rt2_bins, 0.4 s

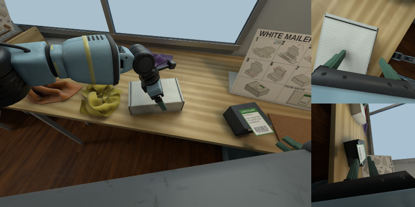R 259 -449 880, 94 28 -20, 19 6 98, 25. L 515 -83 869, 1 -35 -94, -100 0 -1, 100. Base. Camera 192 -10 1284, 58 -8 -81, -14 -99 0

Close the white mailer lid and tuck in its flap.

0 156 136 114 134 111 128 207 128 128 127 128 128 128 24 128 128 128
